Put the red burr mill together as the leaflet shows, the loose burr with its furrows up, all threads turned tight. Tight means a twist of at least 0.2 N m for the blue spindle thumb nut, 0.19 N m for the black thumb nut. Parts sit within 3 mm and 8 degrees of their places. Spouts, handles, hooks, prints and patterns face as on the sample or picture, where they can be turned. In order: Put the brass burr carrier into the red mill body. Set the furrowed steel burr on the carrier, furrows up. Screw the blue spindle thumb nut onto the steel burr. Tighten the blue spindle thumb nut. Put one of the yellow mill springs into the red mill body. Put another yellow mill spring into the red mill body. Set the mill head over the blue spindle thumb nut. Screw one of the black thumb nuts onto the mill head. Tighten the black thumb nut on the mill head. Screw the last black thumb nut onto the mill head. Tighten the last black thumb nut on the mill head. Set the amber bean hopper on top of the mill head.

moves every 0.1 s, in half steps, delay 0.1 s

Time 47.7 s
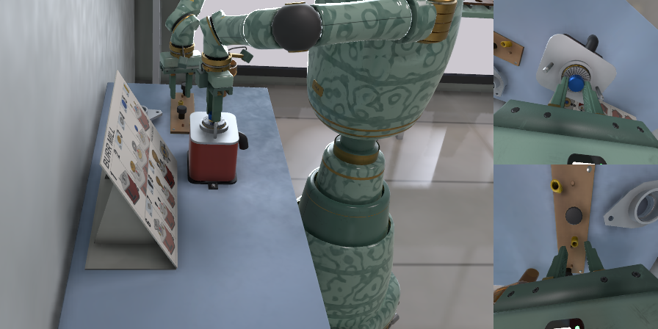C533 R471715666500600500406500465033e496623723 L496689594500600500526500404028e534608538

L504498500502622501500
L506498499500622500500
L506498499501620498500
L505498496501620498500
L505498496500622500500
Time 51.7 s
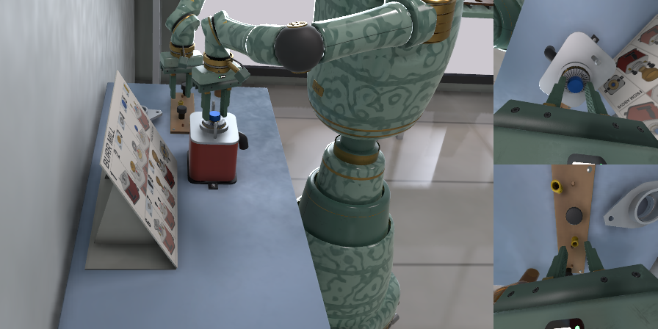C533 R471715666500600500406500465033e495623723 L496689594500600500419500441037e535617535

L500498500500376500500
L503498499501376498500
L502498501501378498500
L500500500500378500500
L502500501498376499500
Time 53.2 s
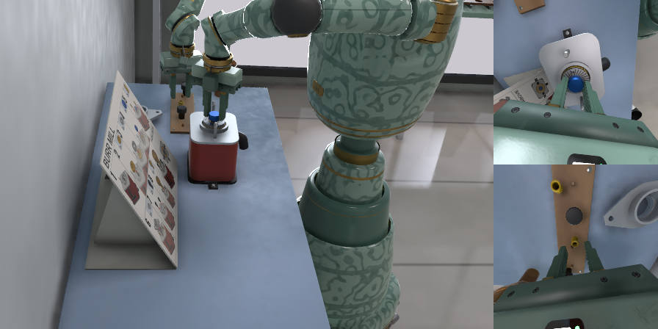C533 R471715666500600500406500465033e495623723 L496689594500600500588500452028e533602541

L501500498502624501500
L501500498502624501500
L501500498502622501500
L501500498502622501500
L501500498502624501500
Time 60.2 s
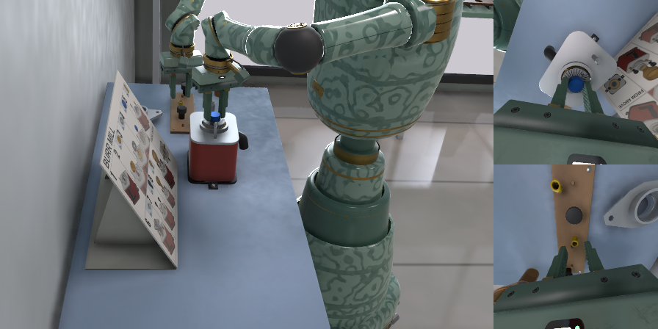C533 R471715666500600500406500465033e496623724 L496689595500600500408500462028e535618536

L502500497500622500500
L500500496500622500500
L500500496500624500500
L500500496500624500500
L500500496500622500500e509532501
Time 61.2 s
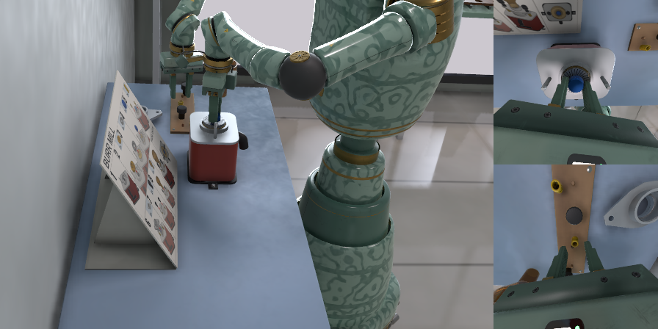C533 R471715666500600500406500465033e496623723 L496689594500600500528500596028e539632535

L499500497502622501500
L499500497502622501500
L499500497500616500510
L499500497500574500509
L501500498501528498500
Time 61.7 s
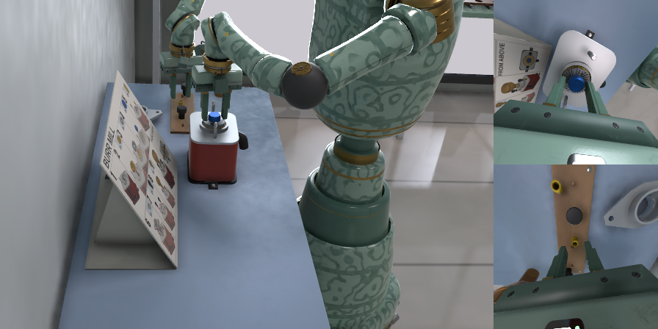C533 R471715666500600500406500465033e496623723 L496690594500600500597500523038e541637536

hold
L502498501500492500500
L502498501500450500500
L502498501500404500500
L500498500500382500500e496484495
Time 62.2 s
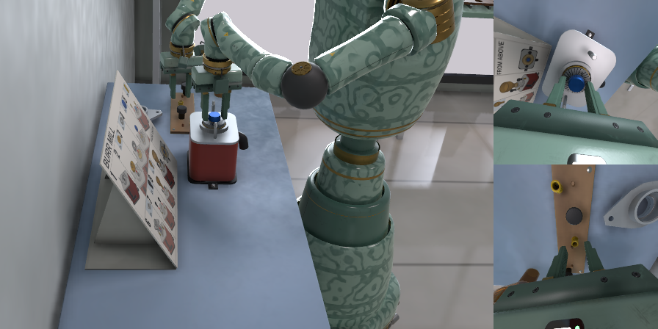C533 R471715666500600500406500465033e495623723 L496689594500600500586500550037e540636536

L500500500500378500500
L500500500500376500500
L502498501498376499500
L502498501498376499500
L502498501500376500500
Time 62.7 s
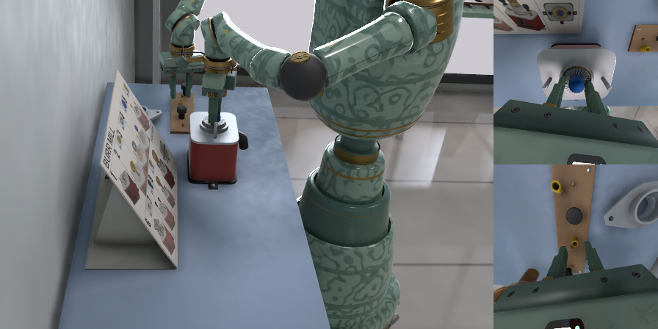C533 R471715666500600500406500465033e496623723 L496689594500600500504500600037e539631535

L500500500500376500500
L501500498498378499500
L502498501498378499500
L502498501500376500500
L502498501500376500500
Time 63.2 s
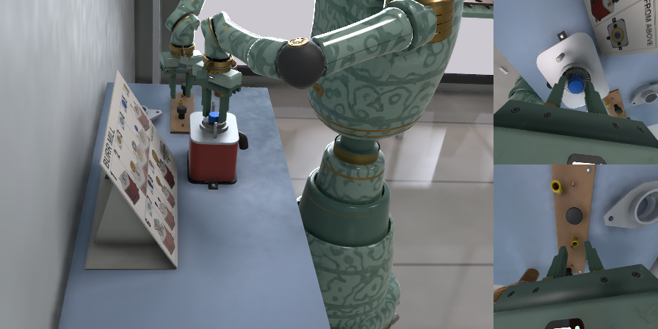C533 R471715666500600500406500465033e496623723 L496689594500600500412500547037e537625535

L500498500500376500500
L500500500500378500500
L502500501500378500500
L502498501501378498500
L502498501501376498500
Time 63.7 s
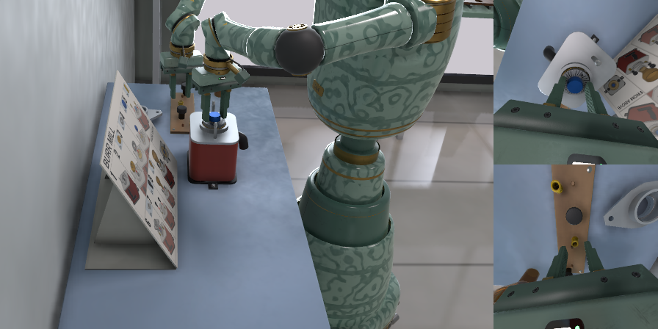C533 R471715666500600500406500465033e496623723 L496690594500600500419500441037e536618535

L502500501498376499500
L500498500498376499500
L501498498500376500500
L503498499500378500500
L502498501500378500500
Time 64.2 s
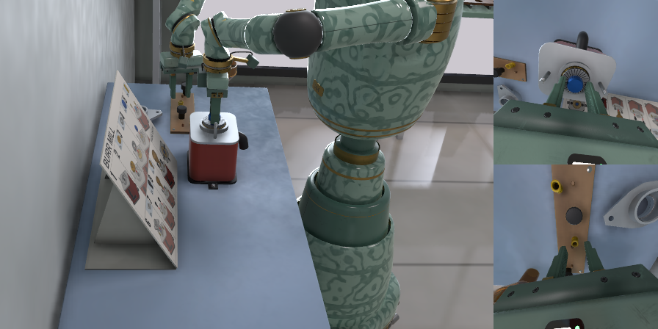C533 R471715666500600500406500465033e496623723 L496689594500600500519500402037e534611537

L502498501500376500500
L502500501501376498500
L500500500501386498500
L500498500500428500500
L501498498500472500500
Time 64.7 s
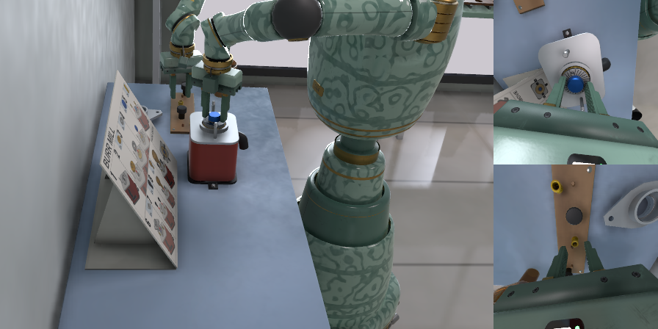C533 R471715666500600500406500465033e496623723 L496690594500600501595500468037e533603540

hold
hold
L502500501500550500485
L502500501499600502500
L502500501500622500500
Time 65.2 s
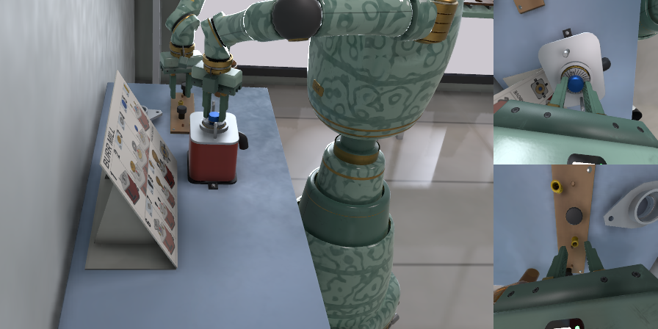C533 R471715666500600500406500465033e496623723 L496689594500600500588500452028e533603540

L503500499500624500500
L503500499502624501500
L503500499502624501500
L503500499500624500500
L504500498502624501500
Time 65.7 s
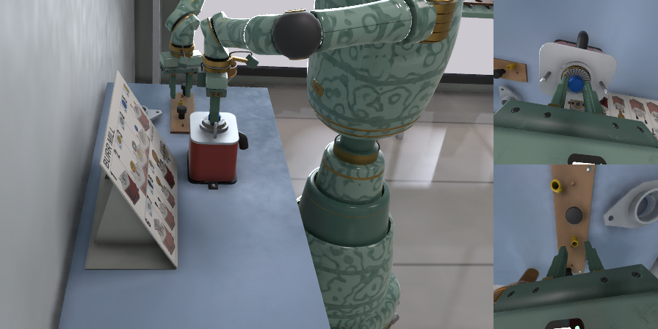C533 R471715666500600500406500465033e496623724 L496690594500600500495500400028e534611537

L504500498502624501500
L504500498500624500500
L502500497500624500500
L502500497500622500500
L502500497500622500500
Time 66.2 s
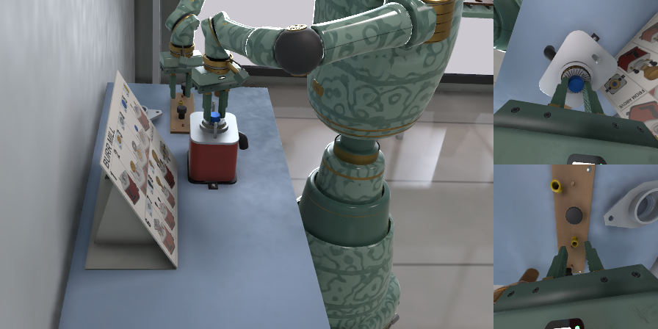C533 R471715666500600500406500465033e496623723 L496690595500600500408500462028e536619536

L501500494500624500500
L500500496500624500500
L500500496500624500500
L500500496500624500500
L499500494500622500500
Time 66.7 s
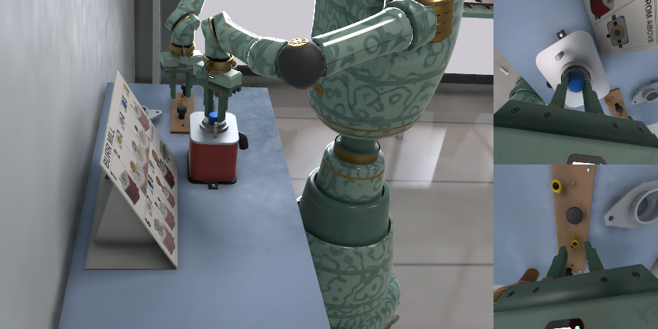C533 R471715666500600500406500465033e496623723 L497690595500600500426500567028e537625535

L499500494499622502500
L499500494501624503500
L498500496502624501500
L498500496502622501500
L499500497502622501500e511530502
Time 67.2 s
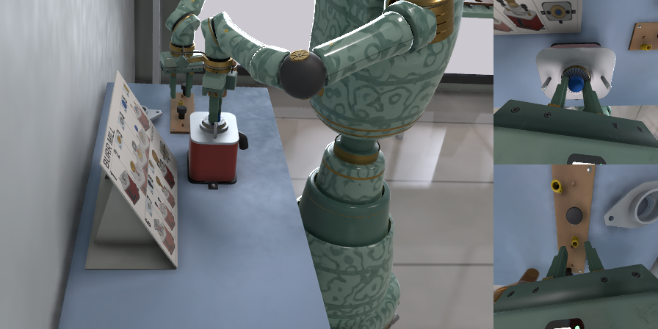C533 R471715666500600500406500465033e496623723 L497690594500600500527500596028e539631535

L499500497502624501500
L499500497502624501500
L499500497502616501510
L499500497500574500509
L500500500501528498500
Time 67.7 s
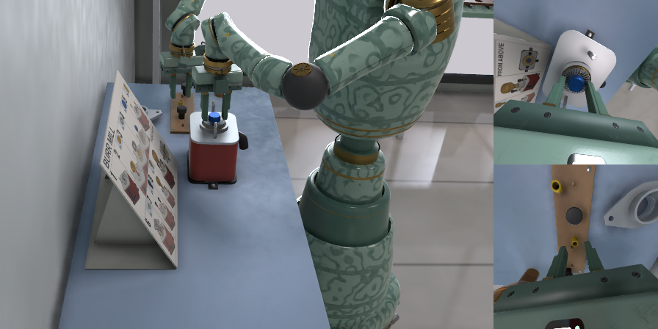C533 R471715666500600500406500465033e496623723 L496690594500600500597500523038e541637536

hold
L502498501500492500500
L502498501500450500500
L502500501500404500500
L500500500500380500500
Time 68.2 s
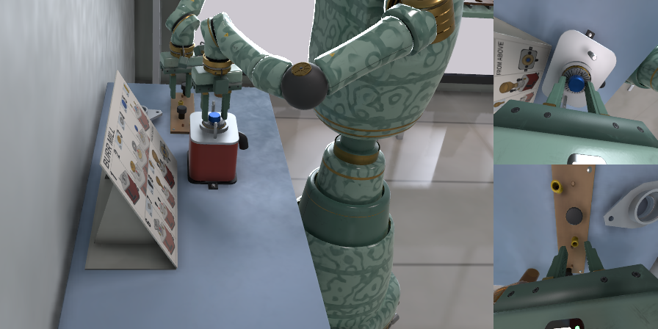C533 R471715666500600500406500465033e495623723 L496690594500600500592500540037e541637536

L500498500500376500500
L500498500500376500500
L502498501500378500500
L501498498498378499500
L501500498498376499500
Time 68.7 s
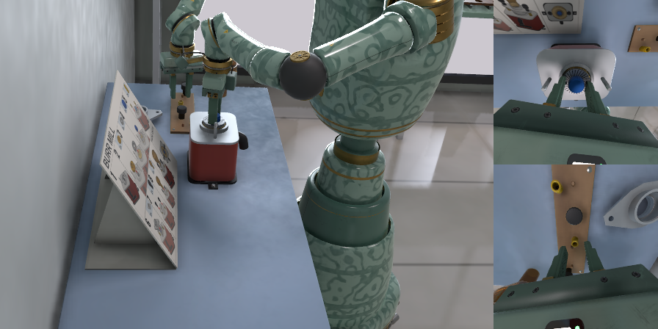C533 R471715666500600500406500465033e496623723 L496690594500600500504500600037e539631535

L500498500500376500500
L502498501500376500500
L502498501500376500500
L502500501498378499500
L502500501498378499500
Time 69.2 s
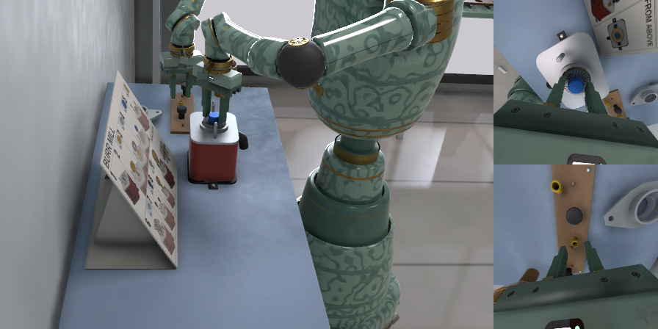C533 R471715666500600500406500465033e496623723 L496690594500600500412500547037e537625535

L500498500500376500500
L500498500500376500500
L502498501500378500500
L502498501500378500500
L502498501500376500500
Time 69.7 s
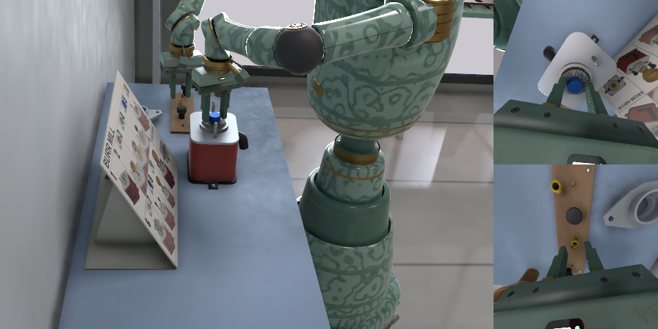C533 R471715666500600500406500465033e496623723 L496690594500600500419499441037e536618536

L502500501501376498500
L500500500501376498500
L501498498500376500500
L502498501498378499500
L502498501498378499500
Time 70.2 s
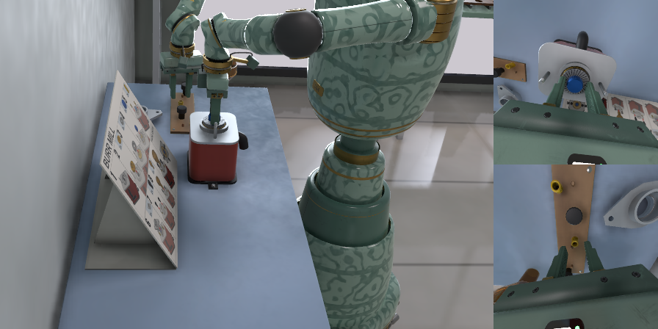C533 R471715666500600500406500465033e496623723 L496690594500600500519500402037e534611537

L500500500500376500500
L502500501500376500500
L502498501500386500500
L500498500500426500500
hold
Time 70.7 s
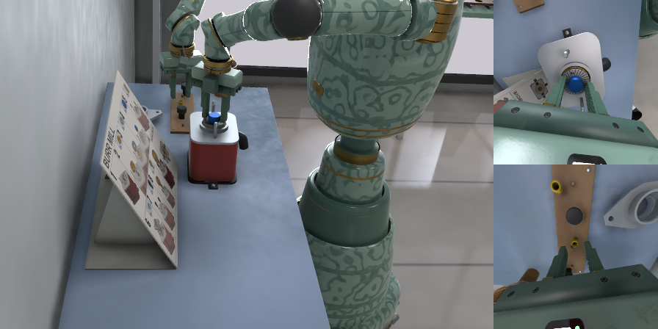C533 R471715666500600500406500465033e496623723 L496690594500600500596500471037e533602541

hold
hold
L502498501500550500484
L502498501500600500500
L503500499502622501500
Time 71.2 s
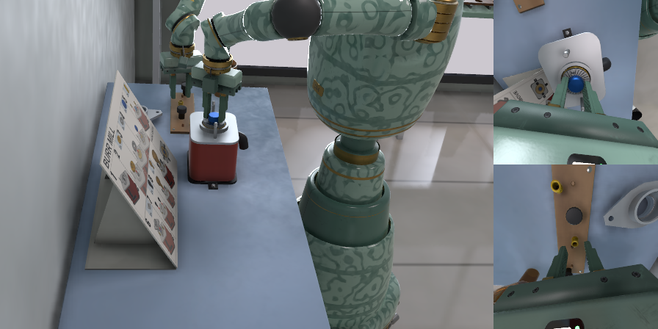C533 R471715666500600500406500465033e496623723 L496690594500600500582500442028e533605540

L503500499502624501500
L503500499500624500500
L503500499500624500500
L503500499502622501500
L504500498502624501500
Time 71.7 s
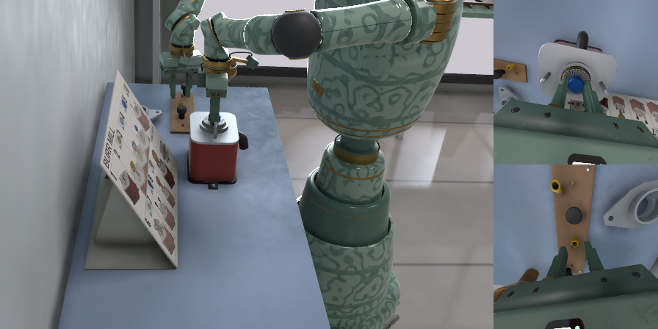C533 R471715666500600500406500465033e496623723 L496690594500600500494500400028e534611537

L504500498502624501500
L502500497500624500500
L502500497501622498500
L502500497501622498500
L502500497500624500500
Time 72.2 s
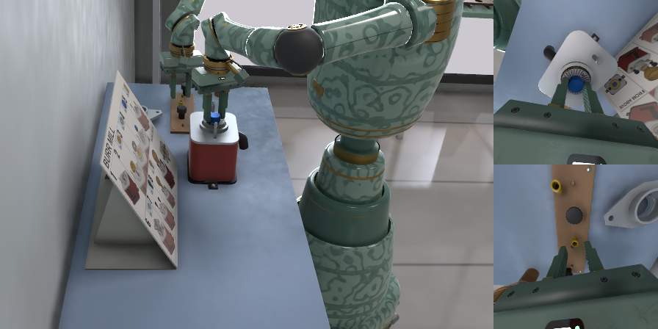C533 R471715666500600500406500465033e496623723 L496690595500600500408500461028e536618536

L500500496500624500500
L500500496500622500500
L500500496500622500500e509532496
L500500496500624500500
L500500496500624500500
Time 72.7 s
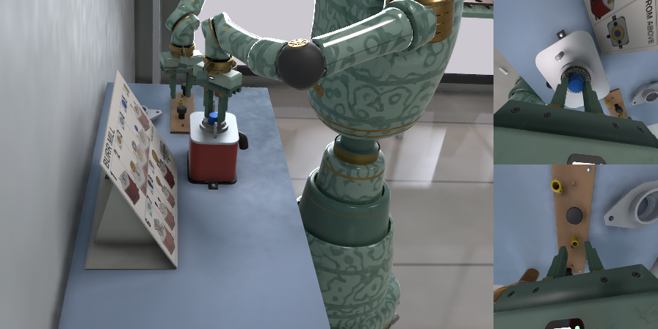C533 R471715666500600500406500465033e496623723 L496690595500600500425500566028e537626535

L501500498500500500500
L502500501500450500504
hold
hold
hold
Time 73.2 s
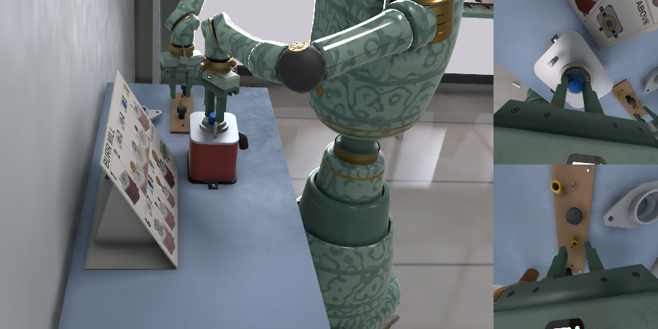C533 R471715666500600500406500465033e495623723 L496690594500600500433500575028e538627535

L503500499500498500500
L503500499500508500500
L502500501500516500500
hold
L503500499500508500500
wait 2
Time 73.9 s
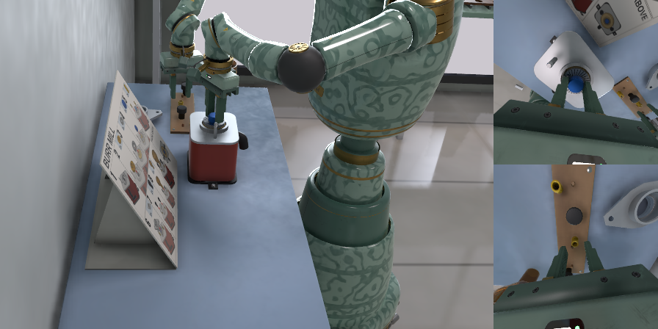C533 R471715666500600500406500465033e495623723 L496690595500600500438500578028e538627535

R503510499 L502500501500504500510
R504522500 L502500501500504500509
R503528502 L500498500
R502526501 L500496500
R500518500 L500482500
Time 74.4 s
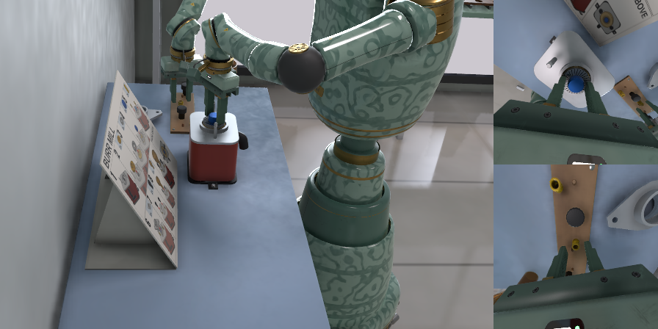C533 R472718666500600500406500465033e495625723 L497690595500600500439500579037e538628535

R500508500500500500467 L504466498
L511456481
L524456461
L537468436
R501496498 L551484416
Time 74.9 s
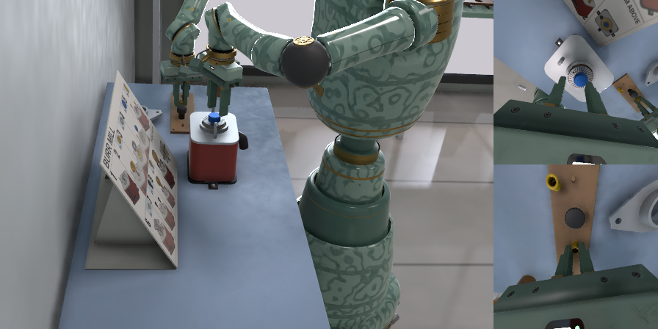C533 R472721666500600500406500465013e495626722 L499682591499600500439500580037e539622530

R501478498 L556492408
R502454497 L557494406
R508434486 L556494405
R517424468 L556494405
R527428441 L556494405
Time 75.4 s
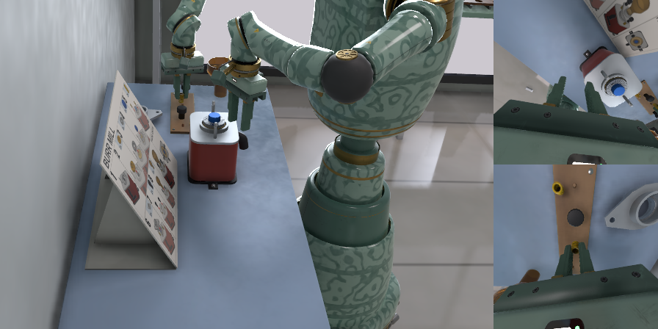C533 R472713665500600500406500465013e495622724 L512679567499600501439499580037e558620510

R536438419 L559494405
R541444410 L559494405
R541442410 L555494407
R540442412 L552494412
R541444410 L549494420
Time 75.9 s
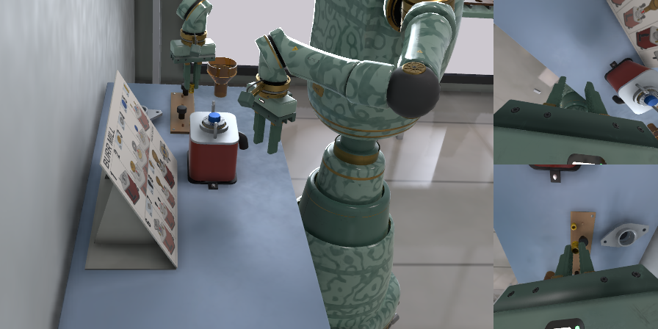C533 R481696645500600501406500466013e490616712 L526678542499600501439499580037e584617498

R541444410 L538496439498500499500
R541444410 L523498462
R541446410 L510498483
R540452412
R533478427
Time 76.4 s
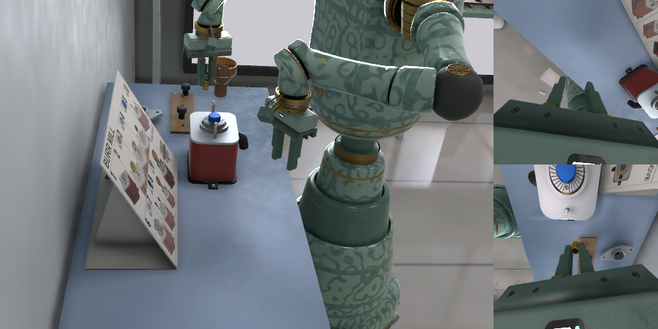C533 R491681621500600501406500465013e485611691 L534677528500600500440499580037e599615495

R523506446
R512518472
R505516491
R500508500
hold
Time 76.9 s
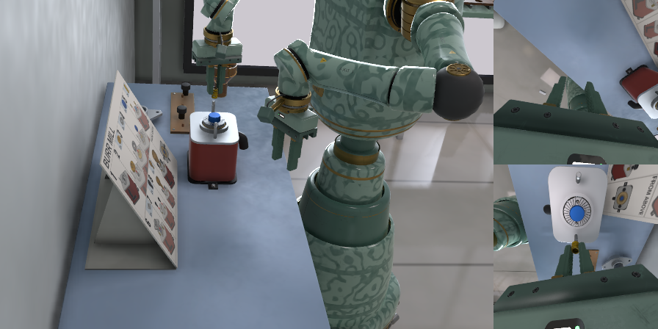C533 R496681609500600500406500465013e485611678 L534677528500600500439500580037e599615495

R499500502
hold
hold
R502502501
R501506498
R501508498
